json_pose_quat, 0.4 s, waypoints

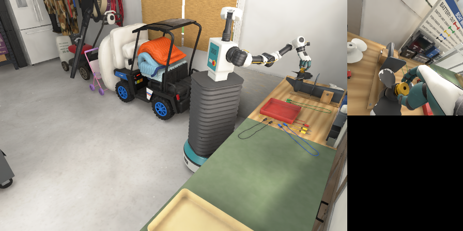R 649 -223 1048, 0 0 -100, 6 -100 0, 31, tips 15 25 124, 24 70 125, 6 71 125, -10 40 65, -21 39 58. Base. Camera -982 -1558 1784, 29 78 -55, 94 -34 0
{"arm": {"position": [0.649, -0.223, 1.048], "rotation": [0.001, 1.000, 0.030, -0.001], "gripper": 0.031, "thumb": [0.015, 0.025, 0.124], "index": [0.024, 0.070, 0.125], "middle": [0.006, 0.071, 0.125], "ring": [-0.010, 0.040, 0.065], "little": [-0.021, 0.039, 0.058]}, "base": [0.000, 0.000, 0.000]}

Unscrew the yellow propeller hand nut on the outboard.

{"arm": {"rotation": [-0.002, 0.921, 0.391, 0.001], "gripper": 0.015, "thumb": [0.017, 0.053, 0.114], "index": [0.022, 0.055, 0.121], "middle": [0.006, 0.056, 0.120], "ring": [-0.010, 0.040, 0.061], "little": [-0.021, 0.040, 0.055]}}
